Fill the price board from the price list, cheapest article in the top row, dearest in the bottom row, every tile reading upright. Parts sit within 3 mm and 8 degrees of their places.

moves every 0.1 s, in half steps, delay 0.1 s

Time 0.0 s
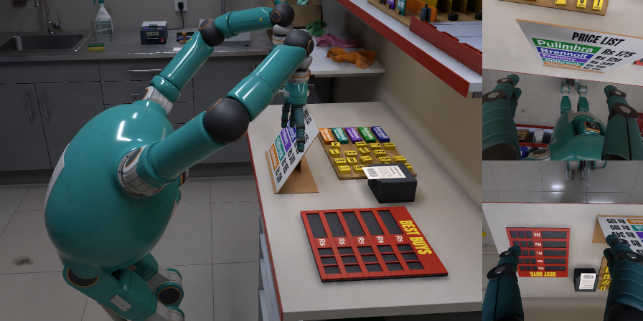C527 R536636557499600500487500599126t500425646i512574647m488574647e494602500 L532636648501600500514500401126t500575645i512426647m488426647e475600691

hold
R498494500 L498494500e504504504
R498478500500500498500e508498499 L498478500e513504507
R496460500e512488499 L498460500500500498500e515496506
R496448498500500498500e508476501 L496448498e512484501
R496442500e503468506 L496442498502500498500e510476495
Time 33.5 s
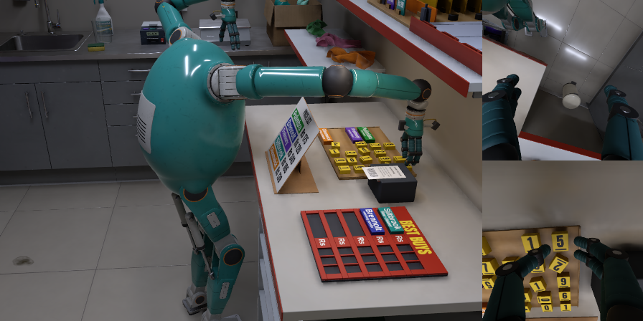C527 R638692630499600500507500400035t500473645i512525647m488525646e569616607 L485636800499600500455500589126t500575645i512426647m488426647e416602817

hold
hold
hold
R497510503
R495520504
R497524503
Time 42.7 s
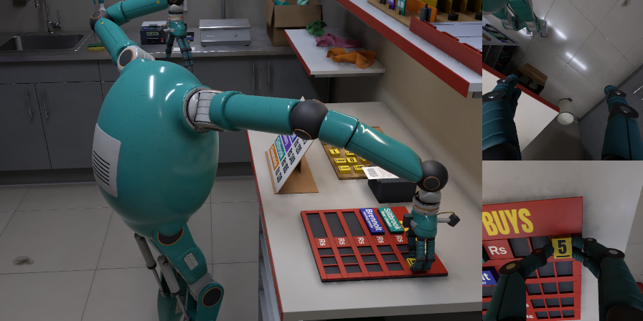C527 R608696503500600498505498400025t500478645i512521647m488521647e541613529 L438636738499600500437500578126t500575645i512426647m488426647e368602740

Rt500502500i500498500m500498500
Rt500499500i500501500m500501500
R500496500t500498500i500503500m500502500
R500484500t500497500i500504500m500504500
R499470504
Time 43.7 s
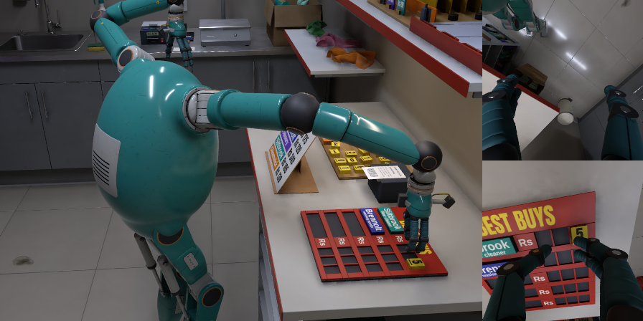C527 R606688514500600498494498400034t500474646i512525647m488525647e535607524 L438636738499600500437500578126t500575645i512426647m488426647e368602740

R480478624502536500500
R478480625502536502500
R478480625502534502500
R478482626502534502500
R478482626500536502500
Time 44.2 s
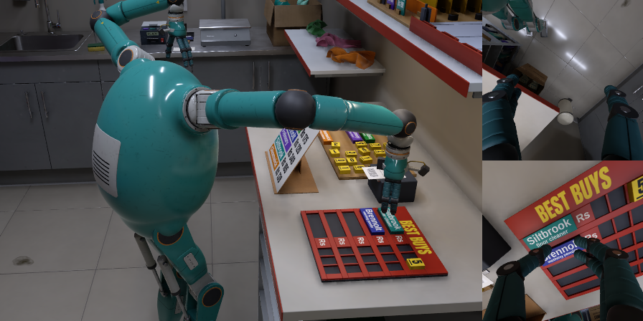C527 R600682548500600499463499407034t500474646i512525647m488525647e533605523 L438636738499600500437500578126t500575645i512426647m488426647e368602740

R478484626500536500500
R478486626502534500500
R478492625502534502500e543500548
R478498625502536502500e547498558
R478502626500536500500e550498565
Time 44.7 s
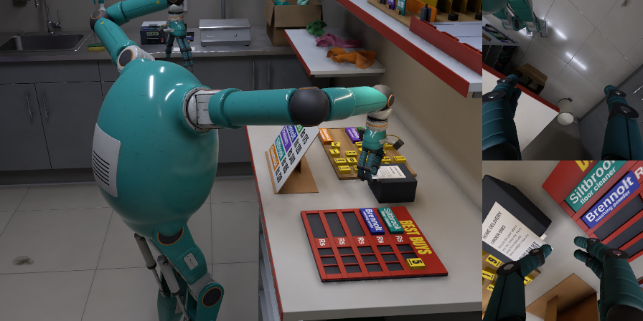C527 R594679583500600499435499424034t500474646i512525647m488525647e542606532 L438636738499600500437500578126t500575645i512426647m488426647e368602740

R478514626500534500500e551506573
R480514626502534500500e548506580
R480520624502536500500e545506588
R478520625502536500500
R478522625502534500500
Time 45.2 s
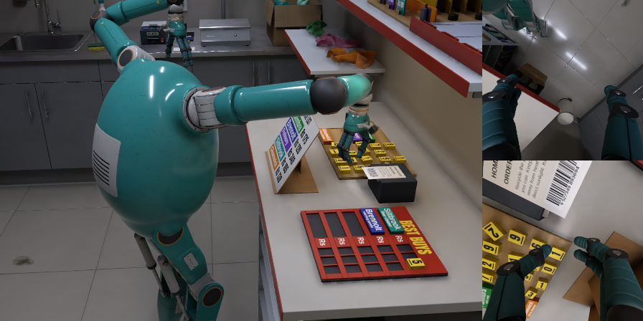C527 R589682617500600499414499449034t500474646i512525647m488525647e556607553 L438636738499600500437500578126t500575645i512426647m488426647e368602740

R478522625502534500500
R479522622500534500500
R483524604500530500500
R486524581502524500500
R492524554502516498500
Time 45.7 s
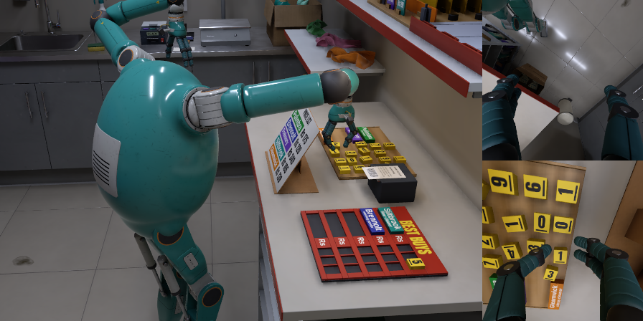C527 R584688650500600499403499477034t500474646i512525647m488525647e563611581 L438636738499600500437500578126t500575645i512426647m488426647e368602740

R494520531500510498500
R498512512
R499504504
R500500500502500500500
hold
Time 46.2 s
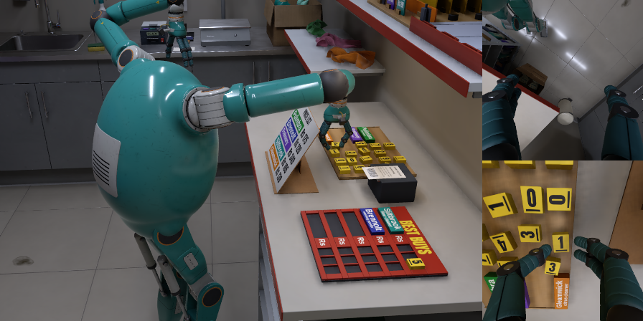C527 R582692658500600499401500486034t500474646i512525647m488525647e563614589 L438636738499600500437500578126t500575645i512426647m488426647e368602740

R502502500
R502512502
R505522503
R505524503500498502500e501506508
R502520502t500504500i500495500m500495500
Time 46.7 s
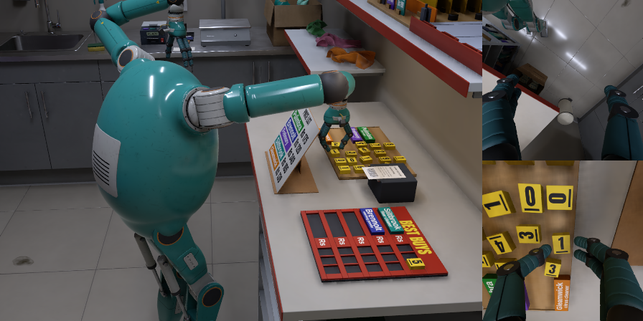C527 R583694658500600500401500486034t500474646i512525647m488525647e563615590 L438636738499600500437500578126t500575645i512426647m488426647e368602740

R498514502500500500500t500505500
R500508500t500505500i500495500m500495500
Rt500501500i500494500m500495500
R500504500t500503499i500497499m500498499
Rt500507497i500496498m500496498
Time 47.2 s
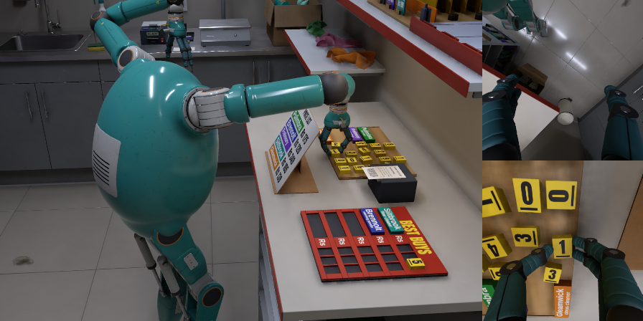C527 R583698659500600500401500485027t500477646i512521647m488521647e563616591 L438636738500600500437500578126t500575645i512426647m488426647e368603740

Rt500510497i500494498m500494498
Ri500494498
hold
R500498500
R500482500
R499464496500498500500
R504454475500490500500
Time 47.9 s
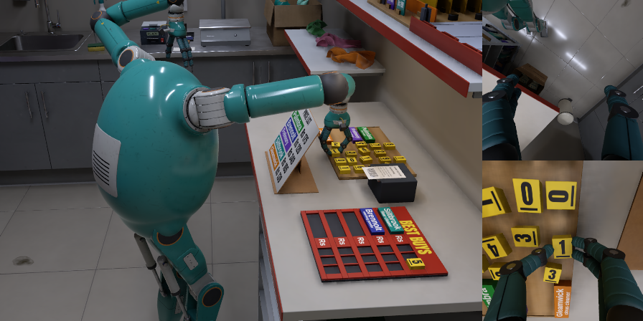C527 R583697659500600500401500485026t500478645i512521646m488521647e563615590 L438636738499600500437500578126t500575645i512426647m488426647e368603740

R508456446500482500500
R516458417498474500500
R521462396498466502500
R521466384496462503500
R521470378496462501500
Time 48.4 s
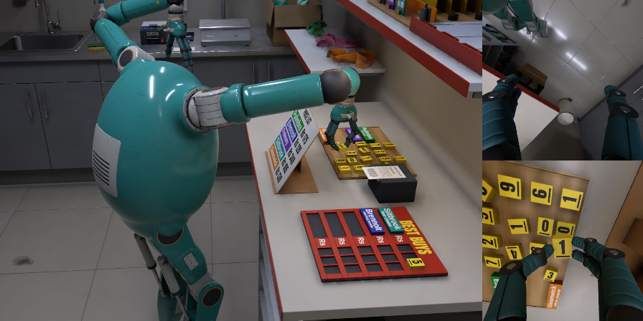C527 R586685642499600499406499467026t500478645i512521646m488521647e562609574 L438636738500600500437500578126t500575645i512426647m488426647e368603740

R521472378496462501500
R523472377496462503500e463484410
R523476377496462503500e460484419
R523480377496462501500
R520492376496462501500
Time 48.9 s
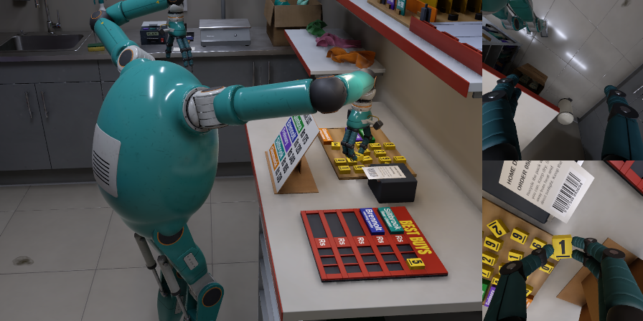C527 R592677609499600497424497436026t500478645i512521646m488521647e553605548 L438636738500600500437500578126t500575645i512426647m488426647e368602740

R522496375496462499500
R522506375496462499500
R524512375496462499500
R525520377496462499500
R523524377496462501500
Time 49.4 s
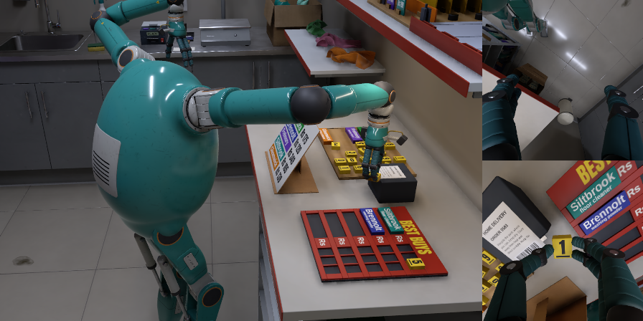C527 R597676578501600494448495415026t500478645i512521646m488521647e541605531 L438636738500600500437500578126t500575645i512426647m488426647e368602740

R521526378498460498500
R521526378498460498500
R523526377498462498500
R523528381498462498500
R518530398497468496500
